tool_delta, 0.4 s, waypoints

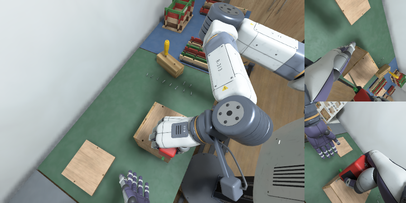R 32 426 81, -2 100 0, -99 -2 10, 33, tips 27 24 123, 19 75 125, 4 69 124, -12 67 121, -28 69 109. L -43 484 31, 31 15 94, 42 -91 1, 28, tips 55 -104 75, 26 -140 101, 5 -153 102, -18 -145 98, -40 -123 85. Base. Camera 773, -3 88 47, 100 3 0

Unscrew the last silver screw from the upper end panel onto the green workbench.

R498501512502499499485t493538484i501474493m501490497r500500500l500500500 L502499500500500500499t500500500i501497496m500500500 B500500500
